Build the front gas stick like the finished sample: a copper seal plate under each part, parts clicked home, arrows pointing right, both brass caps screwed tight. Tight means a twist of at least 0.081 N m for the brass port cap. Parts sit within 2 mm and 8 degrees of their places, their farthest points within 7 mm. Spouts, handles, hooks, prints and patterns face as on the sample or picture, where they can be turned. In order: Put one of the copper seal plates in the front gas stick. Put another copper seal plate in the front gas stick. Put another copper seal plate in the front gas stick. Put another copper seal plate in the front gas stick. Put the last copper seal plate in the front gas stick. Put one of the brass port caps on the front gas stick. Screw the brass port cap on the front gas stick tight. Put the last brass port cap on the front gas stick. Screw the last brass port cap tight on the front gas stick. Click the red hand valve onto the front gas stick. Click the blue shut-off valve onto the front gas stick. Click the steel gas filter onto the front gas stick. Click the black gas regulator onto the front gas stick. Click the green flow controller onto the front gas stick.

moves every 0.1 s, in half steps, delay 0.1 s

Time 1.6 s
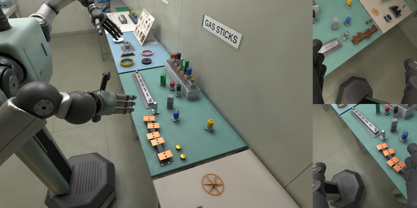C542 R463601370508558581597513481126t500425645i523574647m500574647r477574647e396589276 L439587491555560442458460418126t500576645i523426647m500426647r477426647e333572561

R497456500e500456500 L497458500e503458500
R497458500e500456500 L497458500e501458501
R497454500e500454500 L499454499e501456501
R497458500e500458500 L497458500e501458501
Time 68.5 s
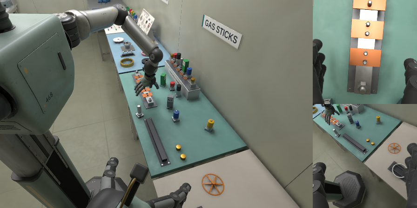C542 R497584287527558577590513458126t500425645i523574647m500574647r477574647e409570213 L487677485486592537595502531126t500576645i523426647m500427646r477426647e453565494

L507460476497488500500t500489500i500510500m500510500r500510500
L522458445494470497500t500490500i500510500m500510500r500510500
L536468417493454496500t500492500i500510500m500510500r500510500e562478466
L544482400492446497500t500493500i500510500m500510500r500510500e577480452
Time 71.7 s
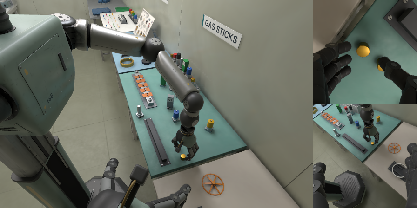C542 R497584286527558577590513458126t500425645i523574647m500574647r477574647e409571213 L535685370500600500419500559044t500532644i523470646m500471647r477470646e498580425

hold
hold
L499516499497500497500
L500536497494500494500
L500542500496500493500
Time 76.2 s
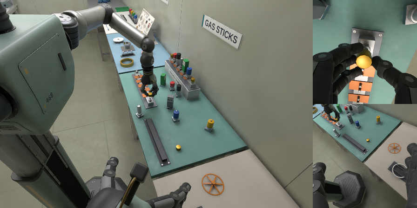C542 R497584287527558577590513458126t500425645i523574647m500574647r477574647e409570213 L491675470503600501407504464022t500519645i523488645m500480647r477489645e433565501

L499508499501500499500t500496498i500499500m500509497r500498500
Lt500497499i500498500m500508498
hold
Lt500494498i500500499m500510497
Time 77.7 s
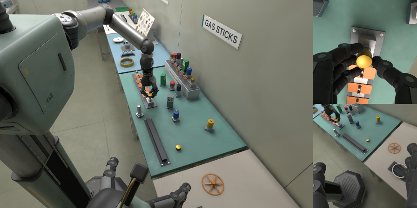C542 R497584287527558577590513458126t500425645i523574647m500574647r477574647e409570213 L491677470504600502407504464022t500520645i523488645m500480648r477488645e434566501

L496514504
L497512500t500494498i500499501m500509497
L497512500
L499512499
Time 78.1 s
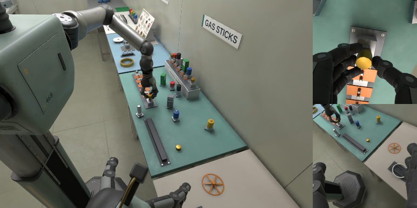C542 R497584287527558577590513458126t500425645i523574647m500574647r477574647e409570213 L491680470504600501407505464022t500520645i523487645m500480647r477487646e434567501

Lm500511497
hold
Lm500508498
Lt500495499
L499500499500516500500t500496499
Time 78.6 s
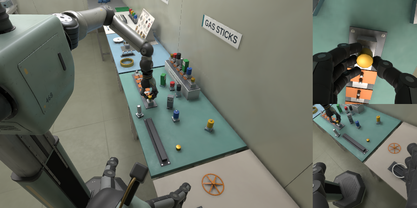C542 R497584287527558577590513458126t500425645i523574647m500574647r477574647e409570213 L491681471504600501407505464020t500519645i523487646m500482647r477487646e435567501

L499500499500546500500r500499500e506492500
L499500499500576500500m500507498
L499500499500598500500t500497499
L497500497501612501500i500499500
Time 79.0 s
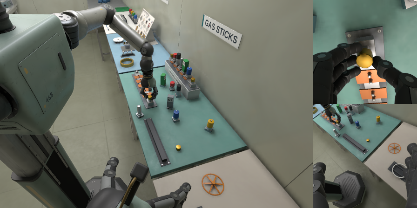C542 R497584287527558577590513458126t500425645i523574647m500574647r477574647e409570213 L491682471504600500400504503020t500519645i523487646m500481647r477487646e435566501

L497500497501616501500
L494500497501614501500
L493500496501616501500t500496499i500501500
L492500497503616500500m500508498r500501500
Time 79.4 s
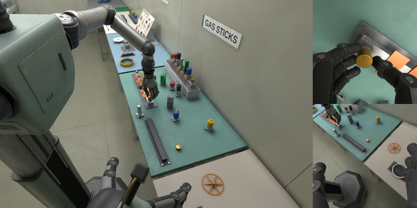C542 R497584287527558577590513458126t500425645i523574647m500574647r477574647e409570213 L492681470502600498436503576021t500519645i523486646m500481647r477486646e436566501

L490500499503616500500
L490500499501616501500e514494497
L490502501501618501500
L491500503503618500500t500497499i500499500r500499500
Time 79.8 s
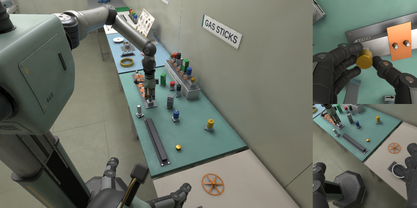C542 R497584287527558577590513458126t500425645i523574647m500574647r477574647e409570213 L492681470500600497525503597021t500519645i523487646m500480648r477487646e438566500

L491500503503616500500m500508498
L491502503503616500500t500498499m500507498
L491502506501616499500t500497499
L491500506501614499500t500496499m500508498e507494499
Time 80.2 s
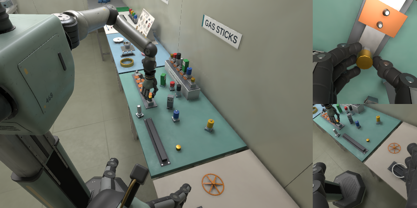C542 R497584287527558577590513458126t500425645i523574647m500574647r477574647e409570213 L492682469499600499584502553022t500520645i523486646m500481647r477486646e440566499

L494500506503616497500t500494498i500501500m500509497r500501500
L497500503503616497500t500493498
L497500503501616499500
L497500503500614497500
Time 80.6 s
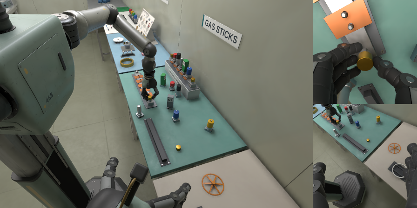C542 R497584287527558577590513458126t500425645i523574647m500574647r477574647e409570213 L491682470499600501596501471022t500521645i523487646m500481647r477487646e440565500

L497500503500614497500m500508498
L497500500501606499500
L497500500500590500500m500507498e507494499
L499500501500562500500t500494498
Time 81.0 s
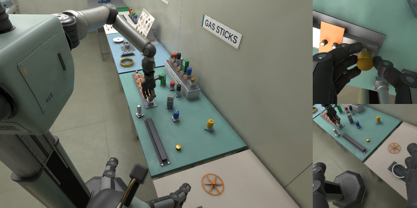C542 R497584287527558577590513458126t500425645i523574647m500574647r477574647e409570213 L491682470500600501539501408022t500521645i523487646m500481647r477487646e440565500

L499500501500530500500i500499500r500499500
hold
Lt500495498
Lt500494498
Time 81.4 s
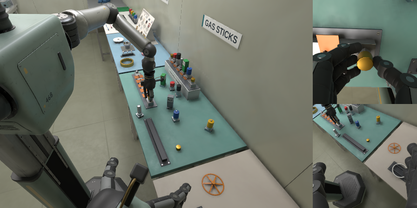C542 R497584287527558577590513458126t500425645i523574647m500574647r477574647e409570213 L491682470500600501526501404022t500521645i523486646m500481647r477486646e440565499

Lt500497499m500504499
L499498501t500499500m500500501
Lt500501500m500499500
L497498500i500499500r500499500
Lt500501500i500498500m500499499r500498500
Lt500501500i500498500m500498500r500498500
L499498501500484500500t500505500i500494500m500495500r500494500
L497498500500454500500t500507499i500491500r500491500
L497498500500424500500t500505499m500496499
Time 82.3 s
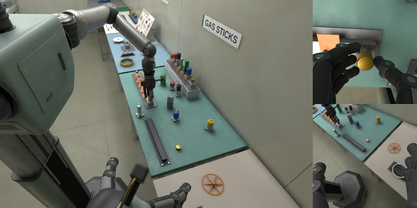C542 R497584287527558577590513458126t500425645i523574647m500574647r477574647e409570213 L491682470500600501531501405028t500524646i523484646m500478647r477484646e440565500

L499498499500400500500t500501499
L499500499499390501500t500499500i500497501m500499500r500497501
L500500500497386500500
L499498501500386500500e503498500
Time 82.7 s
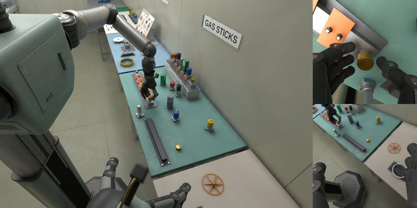C542 R497584287527558577590513458126t500425645i523574647m500574647r477574647e409570213 L491682470500600500584501445035t500528645i523476646m500475647r477476646e439565500

L497498500500384500500m500501500
L499498499500386500500
L497500500499384501500
L499498501499384501500
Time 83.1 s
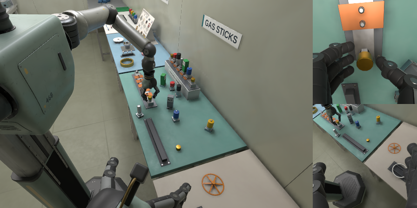C542 R497584287527558577590513458126t500425645i523574647m500574647r477574647e409570213 L491682470500600500596500527035t500527645i523475647m500475647r477475647e439566500

L497498500499384501500
L499498499500386500500
L497498500500386500500e504500499
L497498500499386501500
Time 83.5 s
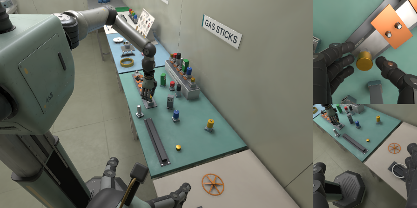C542 R497584287527558577590513458126t500425645i523574647m500574647r477574647e409570213 L491682470500600500543500590034t500527645i523475647m500475647r477475647e438567500

L500498500499386501500
L497500500499386501500
L497500500500386500500
L497498500500386500500
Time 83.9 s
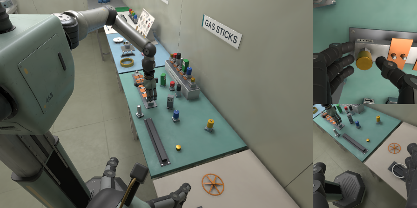C542 R497584287527558577590513458126t500425645i523574647m500574647r477574647e409570213 L491682470500600500460500592034t500527645i523475647m500475647r477475647e438567500

L499498501499386501500e504500499
L499498501499386501500
L500498500500386500500
L497500500500394500500
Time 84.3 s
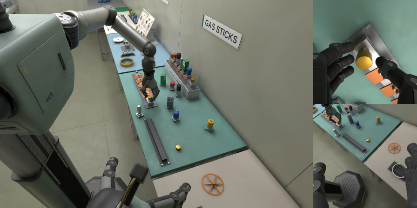C542 R497584287527558577590513458126t500425645i523574647m500574647r477574647e409570213 L491681470500600500405500531034t500527645i523475647m500475647r477475647e438567500

L497498500500410500500
L497498500500438500500
L497498500500472500500
L497500500
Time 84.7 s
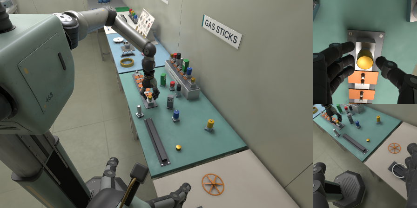C542 R497584287527558577590513458126t500425645i523574647m500574647r477574647e409570213 L491681470500600500406500466034t500527645i523475647m500475647r477475647e437568500

hold
hold
Lt500496500i500504500m500505500r500504500
Lt500495500i500506500m500506500r500506500
Lt500495500m500506500
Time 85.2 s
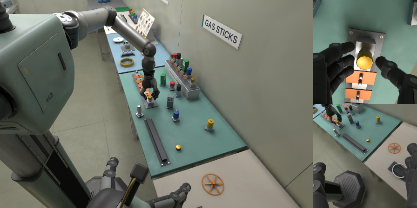C542 R497584287527558577590513458126t500425645i523574647m500574647r477574647e409570213 L491682470500600500407500464033t500526645i523476647m500476647r477476647e437568500

Lt500495500i500506500m500506500r500506500
Lt500495500m500501500
Lt500493498i500504499m500505498r500504499
Lt500484493i500507497m500510496r500507497
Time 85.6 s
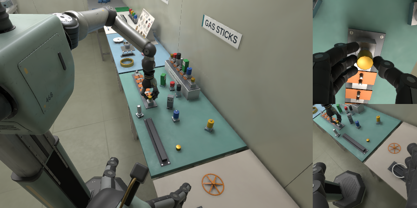C542 R497584287527558577590513458126t500425645i523574647m500574647r477574647e409570213 L491682470500600500407500464024t500521645i523483647m500480648r477483647e437568500

Lt500480491i500509496m500514495r500509496
L500498500500516500500t500484493i500506498m500513496r500506498
L501496501500544500500t500485494i500504499m500515495r500504499
L501496501499574499500t500486495i500501500r500501500e506490500
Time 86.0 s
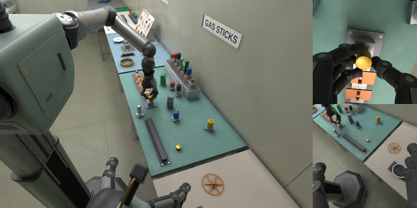C542 R497584287527558577590513458126t500425645i523574647m500574647r477574647e409570213 L491682470500600500405500468021t500518644i523491644m500479647r477491644e437568500

L501498499499596499500t500487495
L501496499501608499500t500489496i500499501m500512497r500499501
L499498499501612499500t500490496i500498501m500511497r500498501
L499498499500614500500t500492497i500498501r500498501
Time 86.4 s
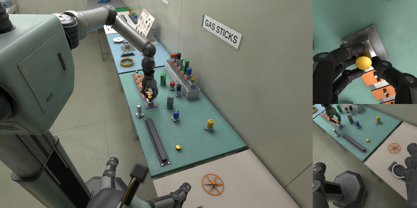C542 R497584287527558577590513458126t500425645i523574647m500574647r477574647e409570213 L491682470500600500409500542021t500518644i523491644m500479647r477491644e438567500

L499498499500612500500t500493498i500497501m500510498r500497501
L497498497501614499500t500494498m500511497
L497498497501614499500
L496498499500612500500t500494498
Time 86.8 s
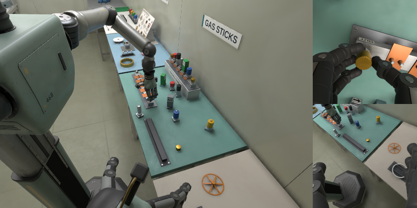C542 R497584287527558577590513458126t500425645i523574647m500574647r477574647e409570213 L492682470500600500461500592022t500518645i523489645m500479648r477489645e438567500

L496498499501612501500i500499500r500499500e510492499
L494498500503612500500
L496498499501614499500m500510497
L494498500501612499500
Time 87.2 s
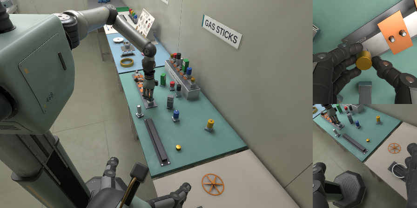C542 R497584287527558577590513458126t500425645i523574647m500574647r477574647e409570213 L492682470500600500552500586022t500519645i523488645m500480647r477488645e439566500

L494498500501612499500
L494500500500612500500t500492497
L496498501500612500500
L496498501501612499500t500491497e507494499
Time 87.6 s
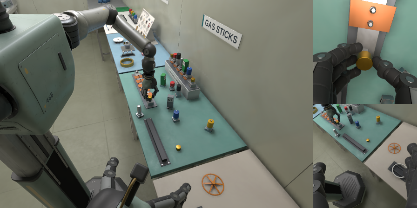C542 R497584287527558577590513458126t500425645i523574647m500574647r477574647e409570213 L492682470500600500598500519021t500520645i523487645m500481647r477487645e439566500

L496498501501610499500i500501500r500501500
L496498501501612499500
L494500503501614499500
L494498503501604499500
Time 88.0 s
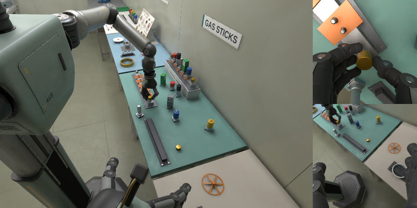C542 R497584287527558577590513458126t500425645i523574647m500574647r477574647e409570213 L492682469500600500586500449022t500520645i523488645m500480647r477488645e439565500

L496498504501586499500
L497500503500562500500
L497498503500528500500
hold
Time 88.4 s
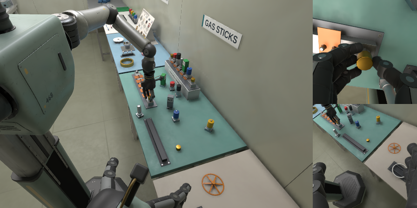C542 R497584287527558577590513458126t500425645i523574647m500574647r477574647e409570213 L491682469500600500538500407021t500520645i523488645m500481647r477488645e439565500

Lt500492497i500499500m500508497r500499500
hold
Lt500496499m500504499
Lt500499500i500501500m500500501r500501500
L497496503t500501500i500501500m500499500r500501500
Li500499500r500499500
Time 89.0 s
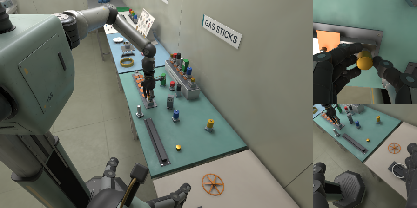C542 R497584287527558577590513458126t500425645i523574647m500574647r477574647e409570213 L491682470500600500535500406024t500521645i523488645m500480648r477488645e439565500

L497498503500500500500t500500499i500498500m500499499r500498500
Lt500500499i500497500m500498500r500497500
L497498500500484500500t500504499i500494500m500495500r500494500
L497498500500454500500t500506499i500490501m500495500r500490501e509498497
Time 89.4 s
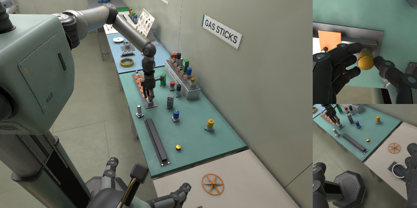C542 R497584287527558577590513458126t500425645i523574647m500574647r477574647e409570213 L491682470500600500537500407027t500524645i523486645m500479647r477486645e439565500

L499498499500426500500t500506499i500491501r500491501
L499498499500404500500t500502500m500499500
L497500500499394501500t500499501i500496501r500496501
L500500500499390501500
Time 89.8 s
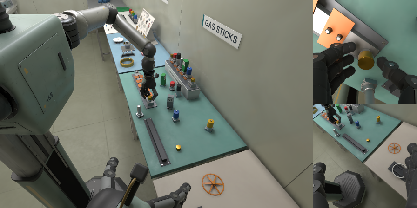C542 R497584287527558577590513458126t500425645i523574647m500574647r477574647e409570213 L491682470500600500582500443036t500528645i523477646m500475647r477477646e439565500

L500498500500388500500t500499500
L497498500500386500500
L497498500500386500500e503498500
L497500500499388501500
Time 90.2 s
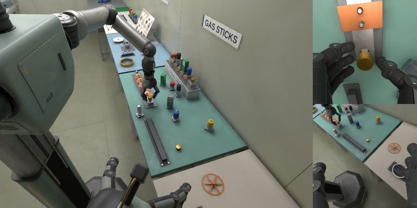C542 R497584287527558577590513458126t500425645i523574647m500574647r477574647e409570213 L491682470500600500597500523035t500527645i523475647m500475647r477475647e439566500

L500498500499388501500
L497500500499388501500
L499498499500388500500
L497498500500388500500
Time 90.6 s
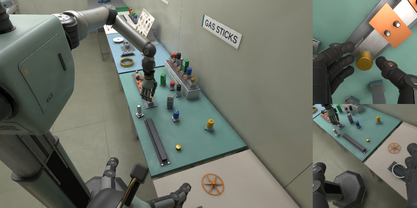C542 R497584287527558577590513458126t500425645i523574647m500574647r477574647e409570213 L491682470500600500548500588035t500527645i523475647m500475647r477475647e439566500

L497500500500388500500
L497500500499390501500e504500499
L500498500499388501500
L500498500500386500500
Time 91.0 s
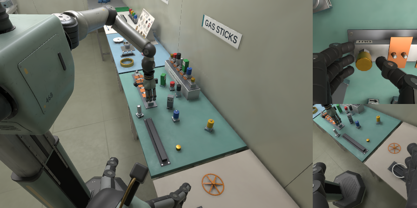C542 R497584287527558577590513458126t500425645i523574647m500574647r477574647e409570213 L491682470500600500468500595035t500527645i523475647m500475647r477475647e438567500

L497500500499386501500
L497498500499388501500
L497498500500388500500
L497498500500388500500e504500499
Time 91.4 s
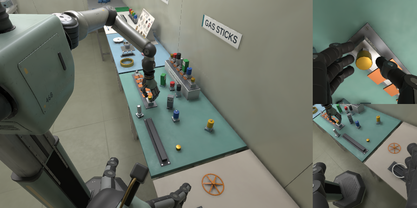C542 R497584287527558577590513458126t500425645i523574647m500574647r477574647e409570213 L491682470500600500408500539035t500527645i523475647m500475647r477475647e438567500

L499500501500396500500
L500498500500412500500
L497500500500440500500
L499498499500472500500
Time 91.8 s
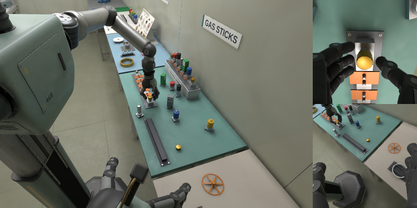C542 R497584287527558577590513458126t500425645i523574647m500574647r477574647e409570213 L491682470500600501405500470035t500527645i523475647m500475647r477475647e438568500

hold
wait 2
Lt500497500i500504500m500505500r500504500
Lt500495500i500505500m500506500r500505500
Li500505500m500506500r500505500
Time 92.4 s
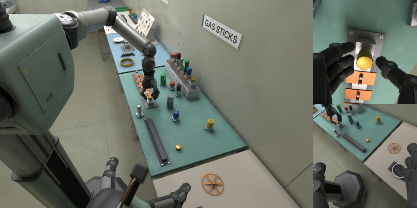C542 R497584287527558577590513458126t500425645i523574647m500574647r477574647e409570213 L491682470500600501407500464033t500527645i523476647m500476647r477476647e438568500

Lt500495500i500505500m500506499r500505500
Lt500495500i500505500m500502499r500505500
L497500500t500495500
Lt500489496i500505498m500508498r500505498
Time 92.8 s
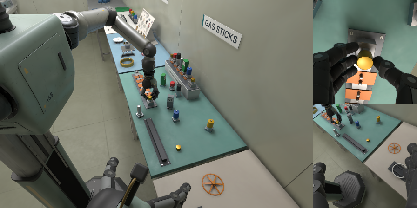C542 R497584287527558577590513458126t500425645i523574647m500574647r477574647e409570213 L491682470500600501407500464024t500522645i523482647m500480647r477482647e438568500

Lt500480491i500509496m500514495r500509496
L499498501499516499500t500478490i500510496m500516495r500510496
L500498500499546499500t500482492i500505498m500515495r500505498
L501498501500576500500t500484493i500503500m500517495r500503500
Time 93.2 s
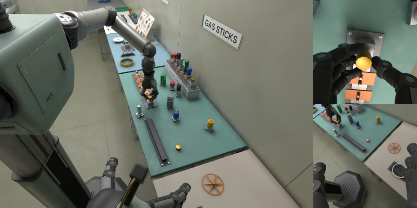C542 R497584287527558577590513458126t500425645i523574647m500574647r477574647e409570213 L491682470500600500405500468020t500518644i523491643m500479647r477491643e438568500

L501498501501598499500t500487495i500500501m500514496r500500501
L501498501501610499500t500489496i500498501r500498501e507494499
L501498499500616500500t500491497i500497501m500512497r500497501
L501498499500616500500t500493497i500497501m500511497r500497501
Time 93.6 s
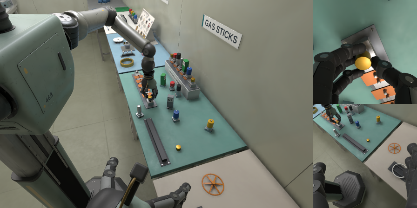C542 R497584287527558577590513458126t500425645i523574647m500574647r477574647e409570213 L491682470500600500410500544021t500518644i523492644m500479647r477492644e438567500

L499498499500614500500t500493498i500497501r500497501
L499498499501614499500t500494498m500511497
L497498497501614499500
L496498499500612500500e506492500
